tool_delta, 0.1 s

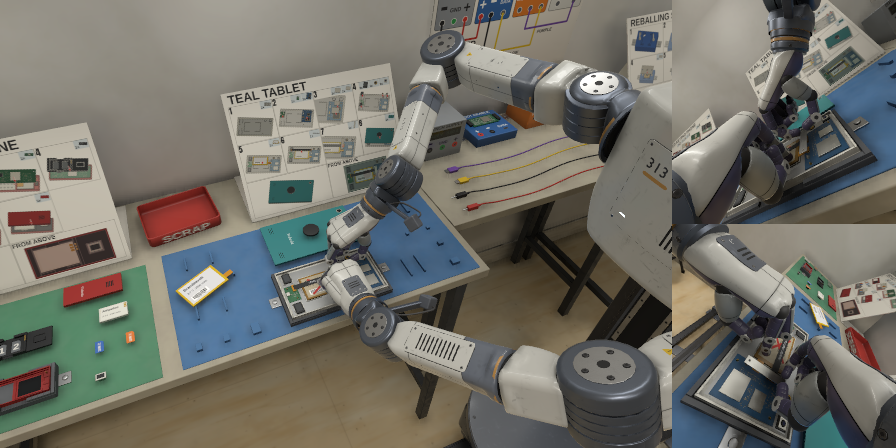R 19 752 659, -7 100 -3, -92 -7 -38, 0, tips 18 34 106, 19 55 108, 7 43 67, -10 41 60, -21 40 54. L 9 748 603, -26 82 52, 36 58 -73, 0, tips 21 -44 80, 17 -49 125, 6 -43 74, -10 -41 66, -22 -39 60. Base. Camera 772, 0 69 72, 100 0 0

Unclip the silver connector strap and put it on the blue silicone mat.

R499502496500500500500t500501499i500496498m500500500r500500500l501500500 L499506508499500500500t500500499i500503499m500500500r500500500l500500500 B500500500
